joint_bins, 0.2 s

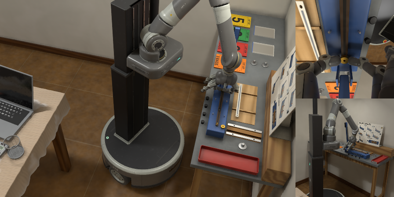R joints -58 35 -46 129 43 50 115, 434 160 71, -7 16 -98, -94 -35 1, 16, tips 0 -21 157, 30 107 170, 0 18 159, -30 106 170. Torso joints 783. Base. Camera 921 -1196 1495, -40 54 -74, 79 61 2

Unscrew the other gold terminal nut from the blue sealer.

141 128 146 116 93 133 69 1 128 129 128 128 124 130 128 125 127 128 124 130 128 128 128 128
